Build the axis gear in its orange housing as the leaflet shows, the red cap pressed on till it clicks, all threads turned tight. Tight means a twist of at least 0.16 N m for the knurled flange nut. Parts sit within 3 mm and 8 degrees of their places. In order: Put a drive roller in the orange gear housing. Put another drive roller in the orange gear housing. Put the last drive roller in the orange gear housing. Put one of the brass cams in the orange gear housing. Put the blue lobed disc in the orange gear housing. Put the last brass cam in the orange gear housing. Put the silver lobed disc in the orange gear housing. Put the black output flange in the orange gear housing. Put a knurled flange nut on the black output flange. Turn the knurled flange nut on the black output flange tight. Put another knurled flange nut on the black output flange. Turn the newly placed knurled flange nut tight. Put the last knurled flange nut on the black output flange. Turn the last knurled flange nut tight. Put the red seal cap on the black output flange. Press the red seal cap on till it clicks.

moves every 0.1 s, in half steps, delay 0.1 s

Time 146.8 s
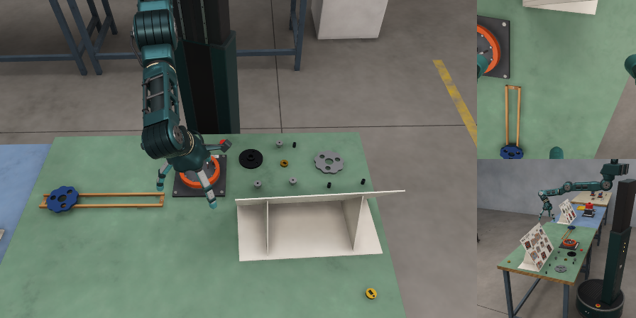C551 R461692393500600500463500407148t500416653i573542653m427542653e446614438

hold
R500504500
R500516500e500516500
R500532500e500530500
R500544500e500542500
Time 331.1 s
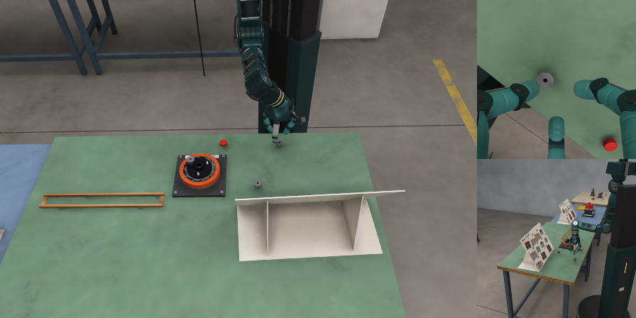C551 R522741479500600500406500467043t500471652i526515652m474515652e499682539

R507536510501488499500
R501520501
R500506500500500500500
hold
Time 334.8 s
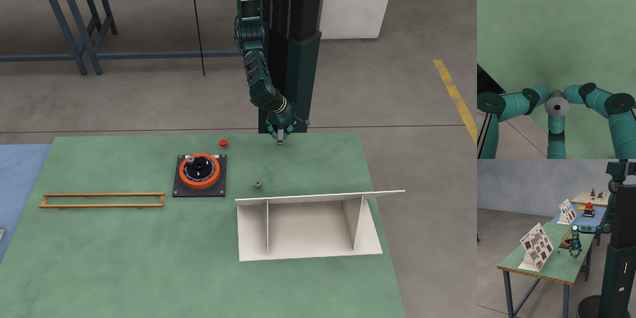C551 R524747481500600500409500458019t500482652i516509652m485509652e499682539

R470452468483454503500
R459468428466438506500
R451480396451430510500
R440486393451428519500
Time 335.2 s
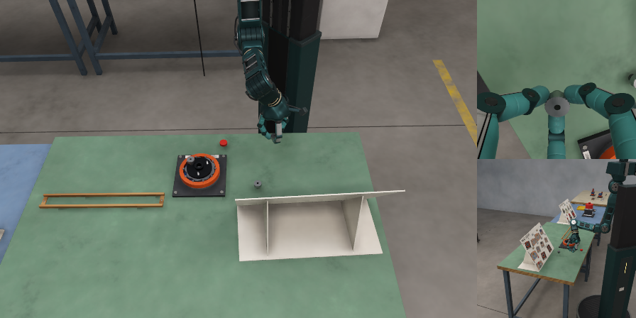C551 R517738470501598480430487429019t500482652i516509652m485509652e499681535

R433486406459430527500
R425484423470432533500
R419486440480434537500
R415488455493436538500
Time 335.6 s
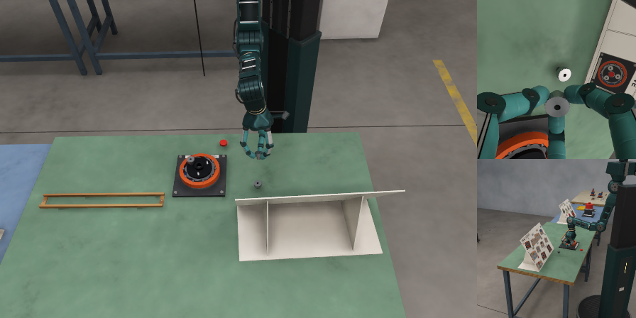C551 R502734450501589455479456413019t500482652i516509652m485509652e498680527

R414492471504436541500
R415494489516434538500
R418496506526432534500
R422498524538432527500
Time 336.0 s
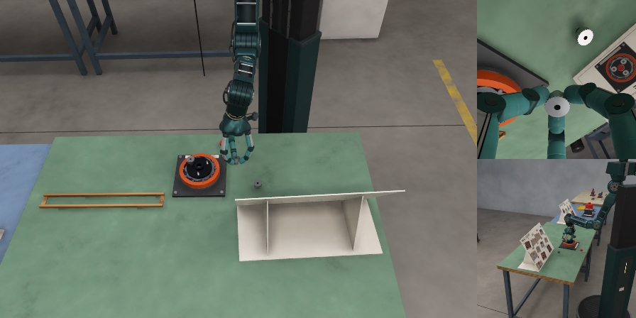C551 R483733445499592460535463414019t500482652i516509652m485509652e496678520

R428498536547430521500
R436498533548428514500
R444498523544428507500
R450500493528436503500
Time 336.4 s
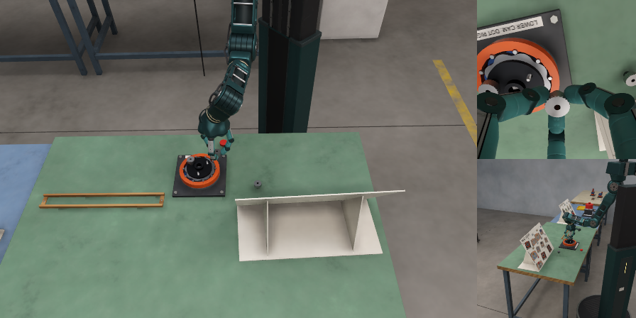C551 R469733453500600492579494438019t500482652i516509652m485509652e493675512

R456504468511446503500
R467504465500460503500
R482504476499474501500
R493502487499486501500
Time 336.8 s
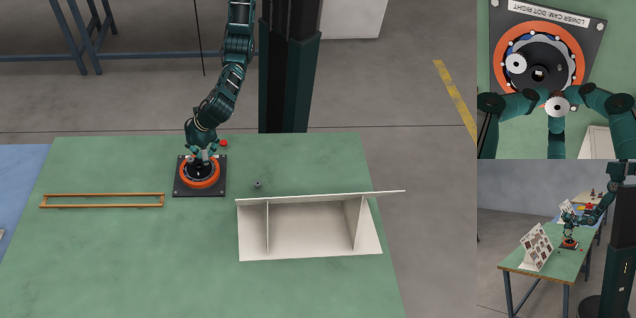C551 R460733447501600501595500470019t500482652i516509652m485509652e490672507

hold
hold
hold
hold
B508500502
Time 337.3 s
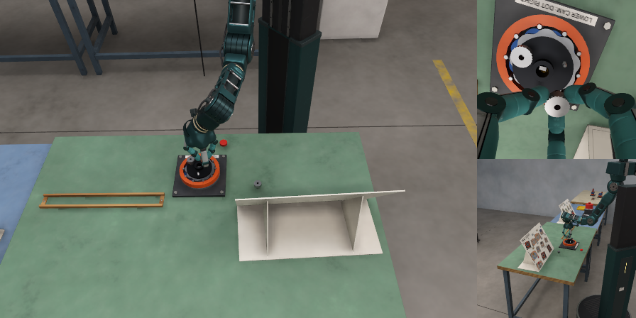C551 R460733446500600500597500474019t500482652i516509652m485509652e490672506

B518500505
B523500507
Rt500506497i490493494m508495496 B516500507
hold
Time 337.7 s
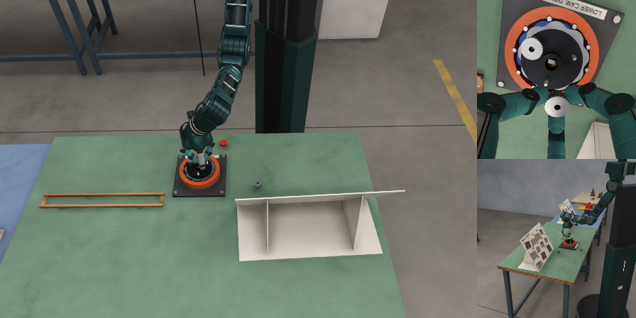C551 R456733442500600500597500475019t500482652i516509652m485509652e486672502

hold
R510492510i491493495
hold
hold
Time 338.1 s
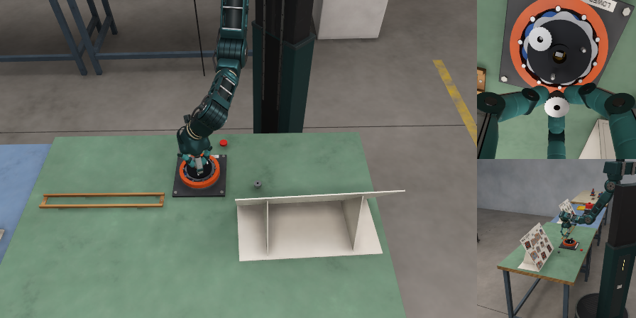C551 R456733441500600500597500475019t500482652i515509652m485509652e485672501

Ri491493495
Ri491493495
Ri491493495
Ri491493495
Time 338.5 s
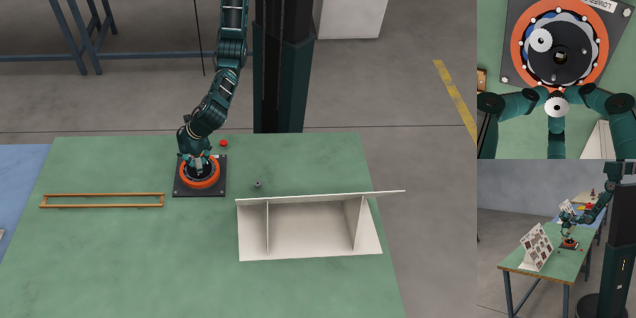C551 R455734440500600500597500475019t500482652i515509652m485509652e485672501

Ri491493495
R496506504500502500500i491493495
R490518507500504500500i491493495
R490526507i491493495
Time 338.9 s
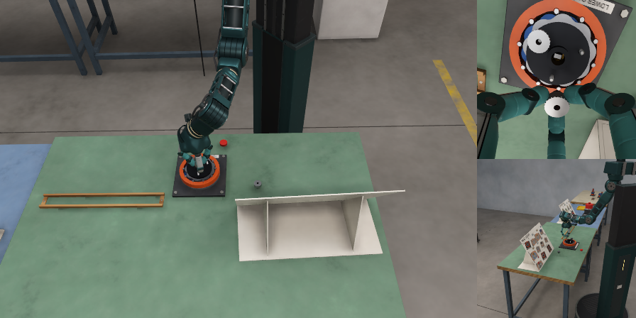C551 R456734441500600500597500475019t500482652i515509652m485509652e485672501

R497524506i491493495
R500516503i491493495
Ri491493495
R500500500i491493495
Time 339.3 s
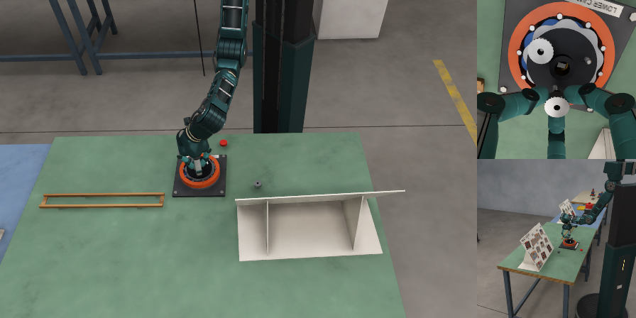C551 R454739442500600500596500474019t500482652i515509652m485509652e485672502

Ri491493495
Ri491493495
R499502499i491493495
R497504497i491493495
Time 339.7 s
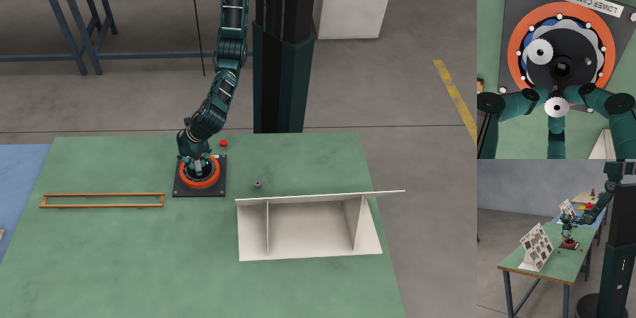C551 R454739442500600500596500474019t500482652i515509652m485509652e485672502

R496504499i491493495
Ri491493495
Ri491493495
Ri491493495
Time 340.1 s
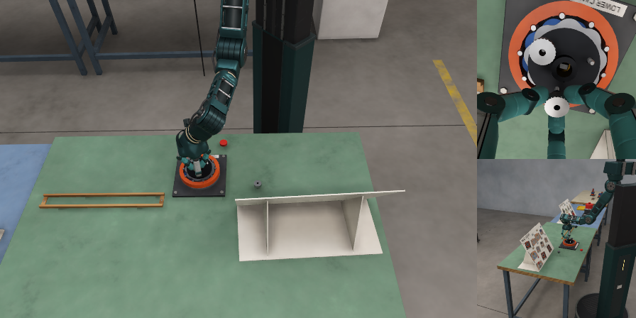C551 R454740442500600500596500474019t500482652i515509652m485509652e484672501

Ri491492495
R500502500500502500500i491492495
R501506499i491492495
R501508499i491492495
R500508500i491492495
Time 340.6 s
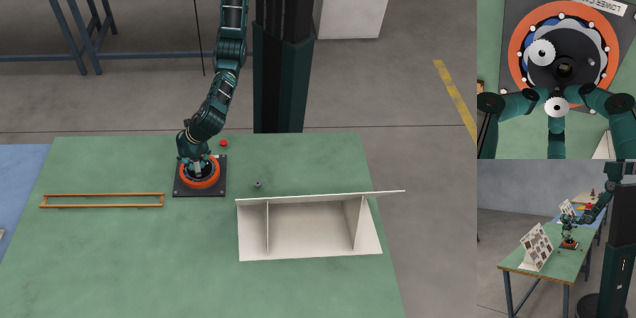C551 R454740442500600500596500473019t500482652i515509652m485509652e484672501

R500508500i491492495
R500510500i491492495m508495496
R500508500i491492495m508495496
Ri491492495m508495496
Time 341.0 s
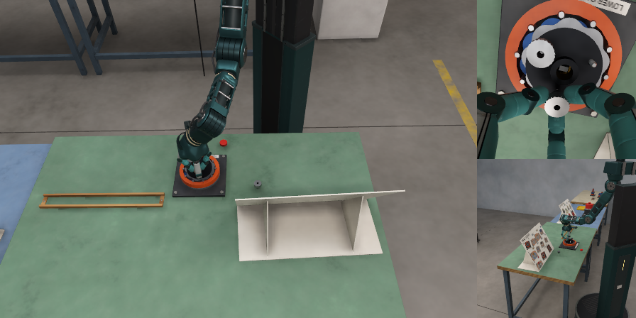C551 R454742442500600500596500473019t500482652i515509652m485509652e484672500

Ri491492495m508495496
Ri491492495m508495496
Ri491492495m508495496
R500500500500510500500i491492495m508495496
R500500500500524500500i491492495m508495496
R500500500500540500500i491492495m508495496
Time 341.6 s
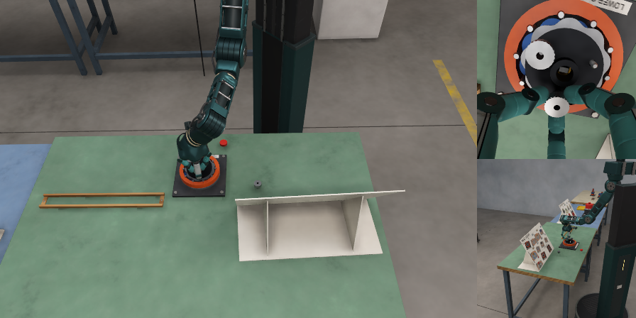C551 R454743442500600500595500470019t500482652i515509652m485509652e484671500

R499500501500556500500i491492495m508495496
R499500501500558500500i491492495m508495496
R499500501500548500500i491492495m508495496
R499498501500528500500i491492495m508495496
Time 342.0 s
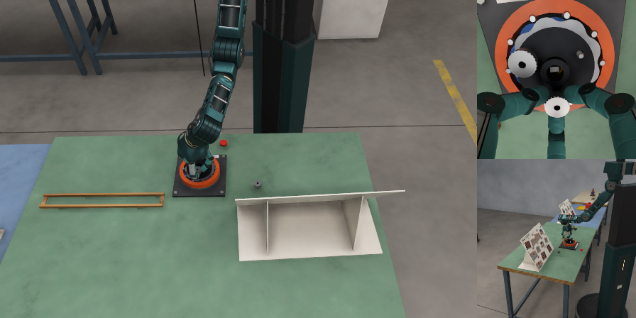C551 R454743442500600500578500438019t500482651i516509652m485509652e482667493

Ri491492495m508495496
R499500501501502499500i491492495m508495496
Ri491492495m508495496
Ri491492495m508494496
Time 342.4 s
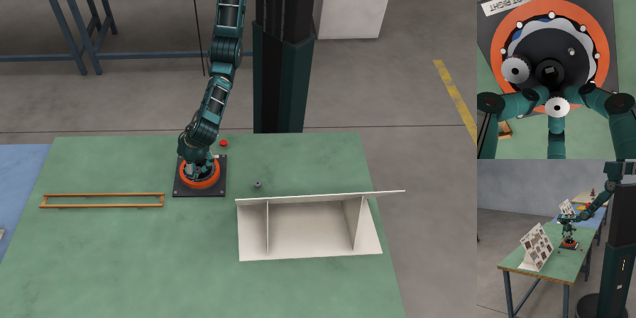C551 R454743442500600500570500428019t500482651i516509652m484509652e481665491

Rt500506498i492492495m508495496
Rt500503499i496496498m504497498
Rt500499500i500500501m499500500
Ri501500500
Rt500498500i501501500m499501500
Rt500498500i502501499m498501500
Rt500497500m498501500
Rt500498500i502501500
Ri502501500m498501500
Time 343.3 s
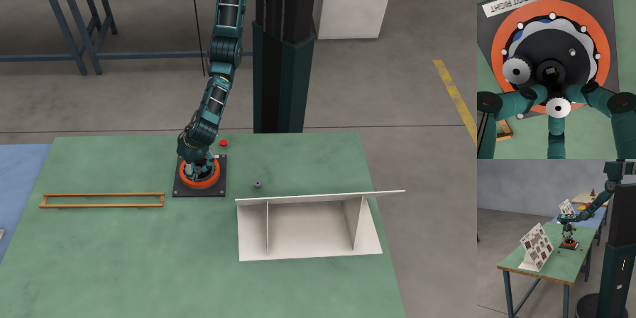C551 R453743442500600500570500428026t500479652i518511652m482511652e481665490

Rt500499500
Rt500498500
Ri501501500m499501500
hold
Rt500499500
R501498499t500499501
R503494497
R503494497
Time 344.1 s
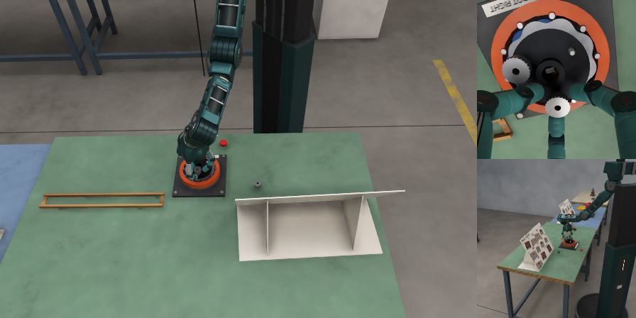C551 R454742442500600500570500428031t500476652i521512652m479512652e481665490

hold
hold
hold
R500500500500494500500
R500500500500482500500
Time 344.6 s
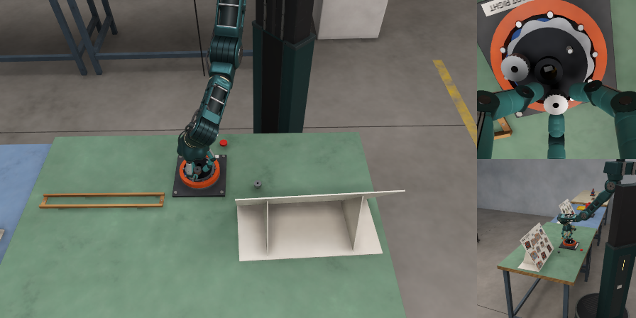C551 R454742442500600500570500428031t500475653i521512652m479512652e481665490

R501500501500458500500
R501500501499434501500
R501500501499414501500
R499500501500400500500
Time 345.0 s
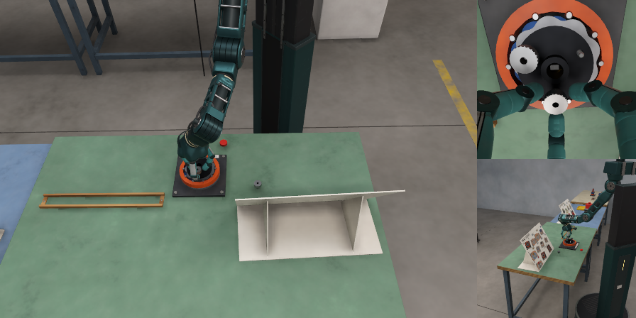C551 R454742441500600500588500452032t500475653i521512652m479512652e483669496

R499500501500394500500
R499500501499394501500
R500500500499394501500
R500500500500396500500
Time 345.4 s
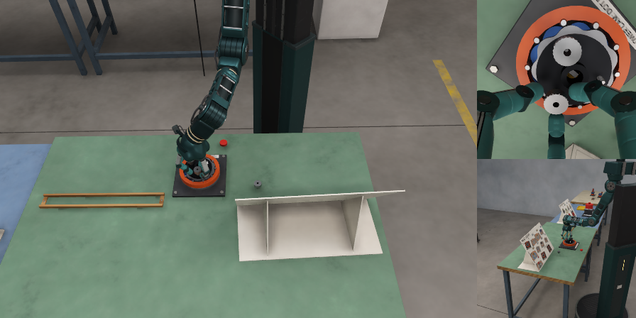C551 R454742442500600500596500527032t500475653i521512652m479512652e486676510

R499500501500412500500
R499500501497436500500
R500500500497464500500
hold
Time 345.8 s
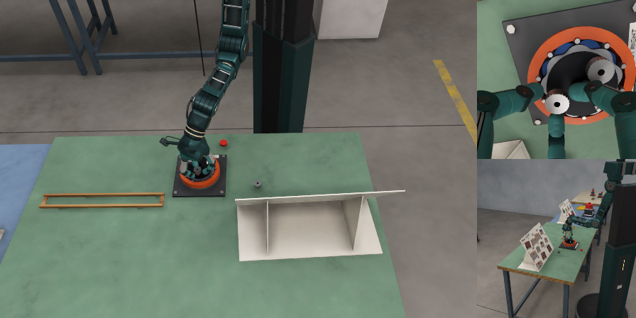C551 R454742442500600500560500580032t500475653i521512652m479512652e485679518

hold
hold
R499500501500502500500t500505500i496498500m504498500
R499500501500504500500
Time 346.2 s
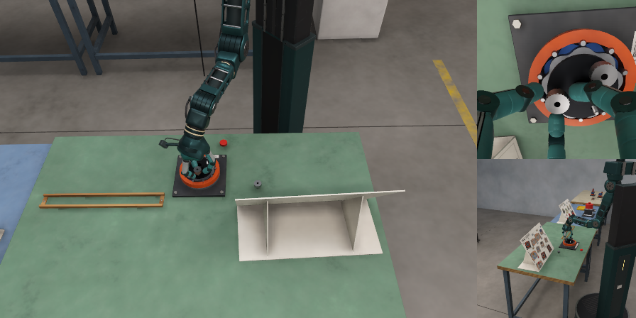C551 R454742442500600499556501583031t500475653i521512652m479512652e485679519

R500500500500506500500t500505500m504498500
R501500499500508500500t500505500i496498500m504498500
R500500500500516500500t500505500i496498500m504498500
R500500500500524500500t500501500i500500501m502499500
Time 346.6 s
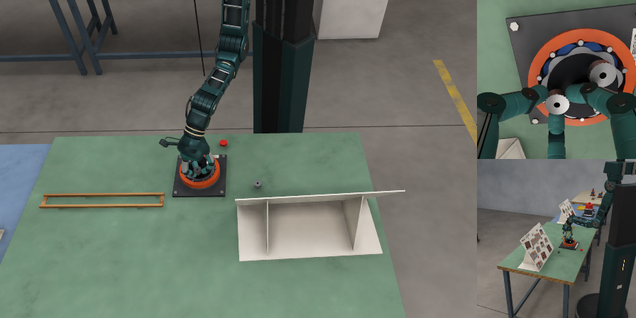C551 R454742442500600499560501580022t500481653i517510653m483510653e485679519

R500502500501542499500t500505497i494497497m506497497
R501502501501560499500t500510495i488493493m512493493
R501500501500580500500t500514493i483490490m516491491
R501500501500596500500
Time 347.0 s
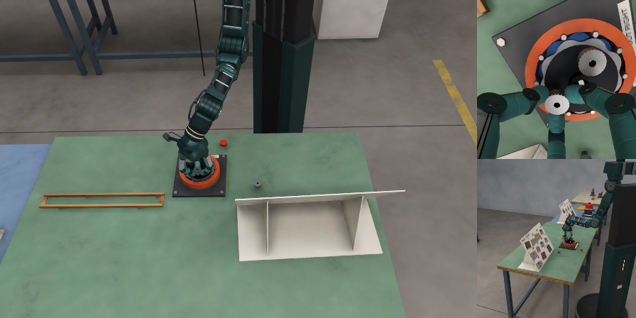C551 R454742442500600500585500553019t500482652i516509652m485509652e486678516

R501500501500604500500m514492492
R501498501501606499500
R501498501501606499500
R503498500501606499500
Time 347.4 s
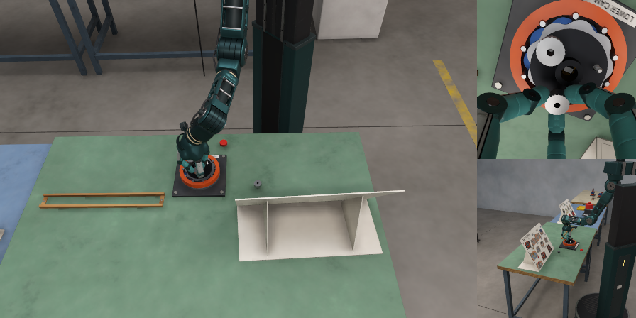C551 R454742442500600499598500478018t500483652i516509652m485508652e485674504

R503498500501606499500
R503498500501606499500
R503498500501604499500
R503498500500602497500
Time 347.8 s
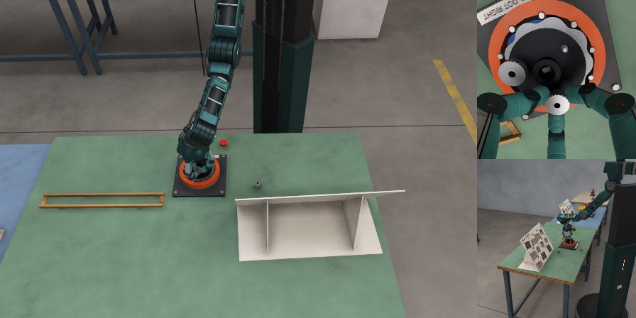C551 R454742442499600500553500415018t500483652i516509652m485508652e480664489

R503498500499586499500
R503498500499564499500
R501498499500534497500
R501498499501512499500
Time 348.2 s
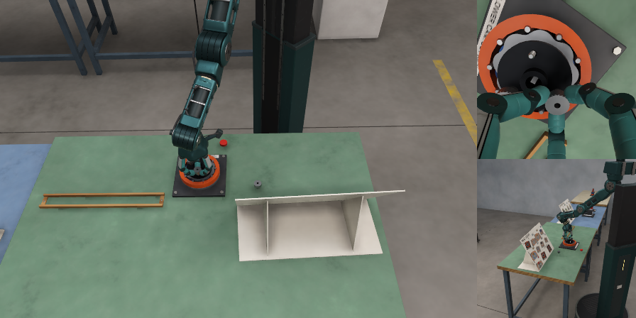C551 R454742442499600500499500400018t500483652i516509652m485508652e473655481

hold
hold
R501498499499492499500t500509496i488493494m511494495
R501498499499480499500t500503498i496497498m504498498
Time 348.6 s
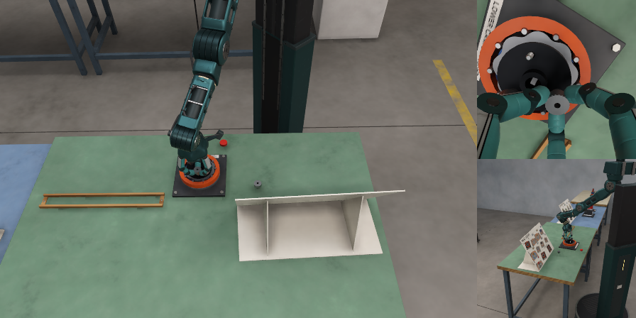C551 R454742442500600501497501400018t500483652i516509652m485508652e472652478

R503498497499456501500t500499500i501500500m499500500
R504498499499434501500t500499500i501501500m499501500
R503500500500412500500t500499500i502501500m499501500
R501500499500398500500t500498500i502501500m499501500
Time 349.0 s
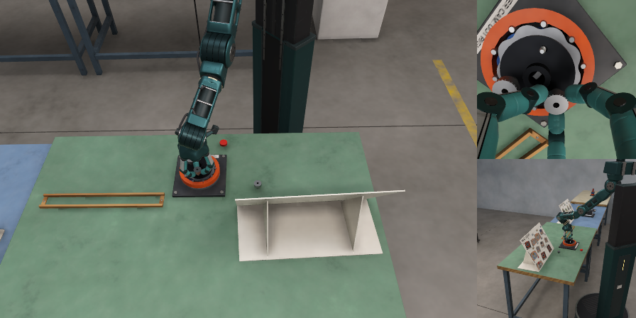C551 R454742442500600500533500406022t500481653i517510652m483510653e476657483

R500500500499392501500t500497500i503502500m497502500
R500500500499392501500t500497499m497502499
R499500501500392503500t500498499
R499500501500392503500
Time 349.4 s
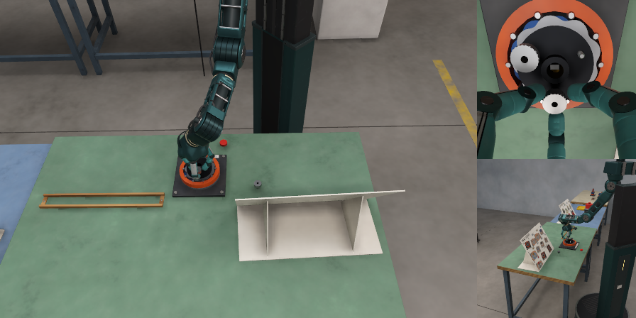C551 R454742441501600500591499458028t500477652i520511652m481511652e483669495

R499500501499392501500m499500500
R499500501500394500500m499500501
R500502503500394500500i501500500
R499502501497396500500
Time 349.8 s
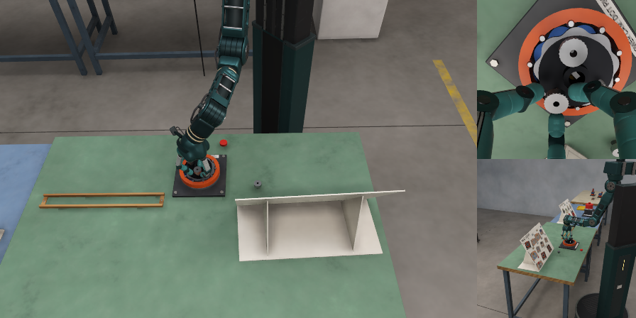C551 R454742442500600501593500537030t500476652i520512652m480512652e486676510

R499500501497412500500
R500500500499436501500
R500500500499466501500
R499500499499488499500
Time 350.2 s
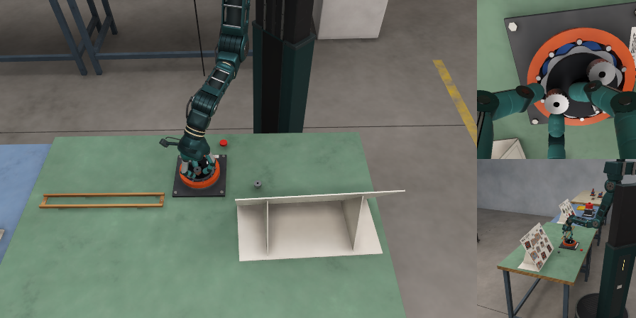C551 R454742442499600500558501582031t500476652i521512652m479512652e485679518

hold
hold
R499500501500502500500t500501500i498499500m502499500
R500500503500504500500t500504500i496498500m504498500
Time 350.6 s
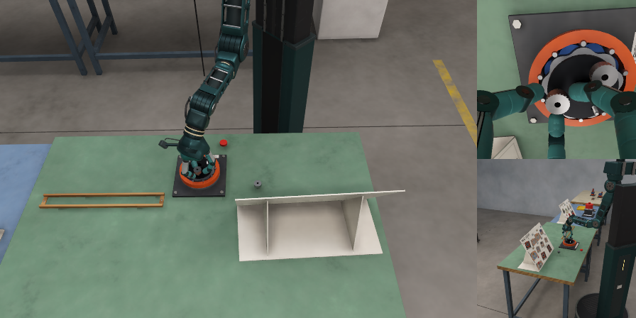C551 R454742441500600500556500583031t500476652i521512652m479512652e485679519

R501500501500506500500
R501500499500510500500t500504501i496498500m504498500
R500500500500516500500t500504501i496498500m504497500
R500500500500524500500t500504500i496498500m504498500
